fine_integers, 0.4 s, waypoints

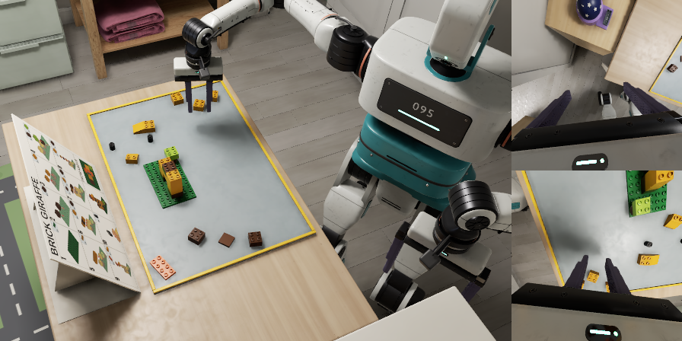R 213 -582 85, 0 0 -100, 67 -74 0, 42. L 475 180 284, 0 0 -100, 0 -100 0, 128. Base. Camera 1082 163 1193, -54 -33 -77, -58 81 6
21326,-58224,8525,-29324,-11271,14,4166,47476,18001,28438,31405,14,-8,12800,0,0,0

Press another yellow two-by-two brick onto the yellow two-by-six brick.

9584,-62735,5682,-30191,-8607,101,4166,47470,18009,28449,31410,18,-2,12800,0,-3,-1
